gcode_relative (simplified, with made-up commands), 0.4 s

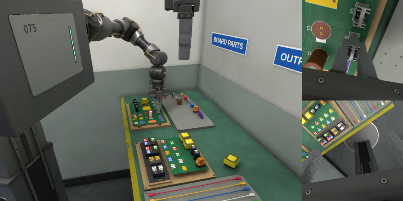R 456 7 488, 0 0 -100, 0 -100 0, 110. L 289 574 50, 0 0 -100, 92 38 0, 15. Base. Camera 473 -439 564, -20 89 -42, 98 20 -3

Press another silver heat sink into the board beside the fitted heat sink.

T2 G91 G1 X0.5 Y0.5 Z-5.9 A0.0 B0.0 C0.0 S0.0
